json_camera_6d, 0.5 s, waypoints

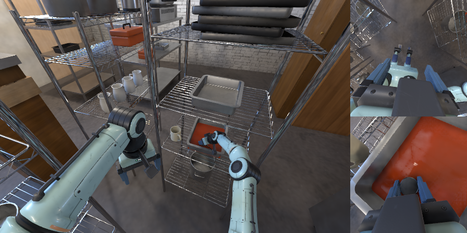R 208 188 1040, -24 30 92, 92 -23 32, 46. L -108 184 463, 0 77 64, 89 -29 34, 94. Camera 841, 0 -77 -64
{"right": {"position": [0.208, 0.188, 1.040], "rotation": [-0.306, -0.926, 0.221, 0.920, -0.229, 0.318], "gripper": 0.046}, "left": {"position": [-0.108, 0.184, 0.463], "rotation": [-0.447, -0.572, 0.688, 0.895, -0.286, 0.343], "gripper": 0.094}}

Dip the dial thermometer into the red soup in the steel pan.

{"right": {"position": [0.206, 0.193, 1.047], "rotation": [-0.335, -0.897, 0.287, 0.921, -0.248, 0.299], "gripper": 0.040}, "left": {"position": [-0.109, 0.185, 0.462], "rotation": [-0.446, -0.572, 0.688, 0.895, -0.285, 0.343], "gripper": 0.094}}
